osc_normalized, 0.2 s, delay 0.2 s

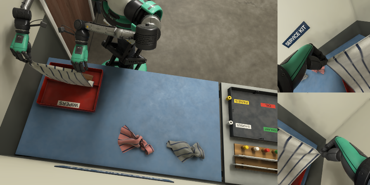R 617 -90 1198, 26 17 -95, 78 54 31, 0, tips 14 47 124, 23 51 126, 4 47 125, -13 47 122, -28 49 109. L 478 127 1189, 26 17 -95, -78 -54 -31, 0, tips 13 -44 124, 20 -51 126, 3 -47 125, -13 -47 122, -27 -49 109. Base. Camera 655 625 2083, -31 -19 -93, -66 75 7

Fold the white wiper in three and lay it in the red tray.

[0.000, 0.000, 0.000, 0.000, 0.000, 0.000, 1.00, 0.000, 0.000, 0.000, 0.000, 0.000, 0.000, 0.000, 0.000, 0.000, 0.000, 0.000, 0.000, 0.000, 0.000, 0.000, 0.002, 0.001, -0.004, 0.000, 0.000, 0.000, 1.00, 0.000, 0.000, 0.000, 0.000, 0.000, 0.000, 0.000, 0.000, 0.000, 0.000, 0.000, 0.000, 0.000, 0.000, 0.000, 0.000, 0.000, 0.000]
